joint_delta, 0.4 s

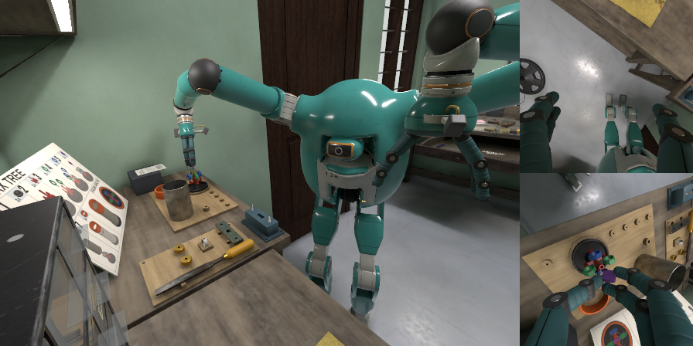R joints 134 50 104 113 78 96 9, 264 -554 122, 37 23 -90, 67 60 43, 4, tips 0 -12 145, 12 18 147, -12 0 144. L joints 126 67 -77 100 -68 98 -27, 482 160 216, 0 0 -100, 0 -100 0, 126, tips 0 75 145, 12 -74 147, -12 -74 147. Torso joints 412. Base. Camera 939 65 415, -83 -40 -38, -41 91 -8

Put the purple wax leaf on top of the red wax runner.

R499494507504505496502496t500508497i500487496m500499500
